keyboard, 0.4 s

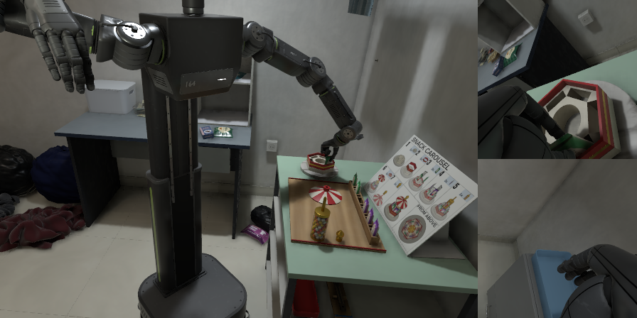R -250 120 492, 0 100 0, 66 0 -76, 81, tips 13 -10 103, 18 89 104, 3 90 105, -11 90 102, -24 88 86. L 445 634 1284, -2 100 -3, 51 -2 -86, 3, tips 13 -27 104, 13 -50 105, 5 -37 60, -8 -34 54, -18 -33 48. Base. Camera 720, 2 45 89, 100 -5 0

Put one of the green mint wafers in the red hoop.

L> z3 thumb 0 5 1 index 0 -5 1
